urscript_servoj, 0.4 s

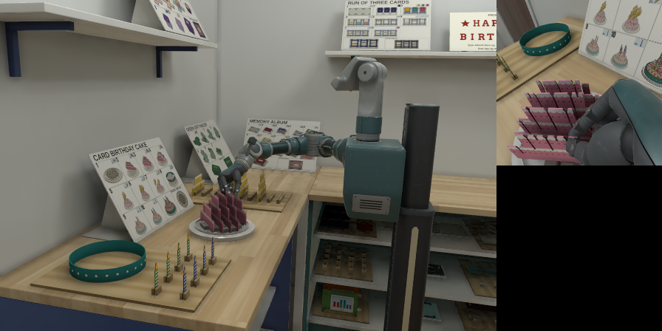R joints 84 60 -87 110 118 -39 22, 482 -35 103, -37 63 -68, 87 49 -1, 0, tips 15 40 124, 17 53 126, 7 44 68, -10 41 61, -22 40 55. Torso joints 532. Base. Camera 84 1333 504, 24 -95 -20, -97 -25 2
servoj([1.4748, 1.0471, -1.5260, 1.9276, 2.0644, -0.6855, 0.3833])
rq_move(255)
set_thumb([0.015, 0.040, 0.124])
set_index([0.017, 0.053, 0.126])
set_middle([0.007, 0.044, 0.068])
set_ring([-0.010, 0.041, 0.061])
set_little([-0.022, 0.040, 0.055])
set_torso([0.532])
set_base([0.000, 0.000, 0.0000])

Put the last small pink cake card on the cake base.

servoj([1.4485, 1.0457, -1.5279, 1.9242, 2.0612, -0.6690, 0.3636])
set_thumb([0.015, 0.044, 0.123])
set_index([0.017, 0.048, 0.124])
set_middle([0.006, 0.044, 0.069])
set_ring([-0.010, 0.041, 0.060])
set_little([-0.021, 0.040, 0.056])
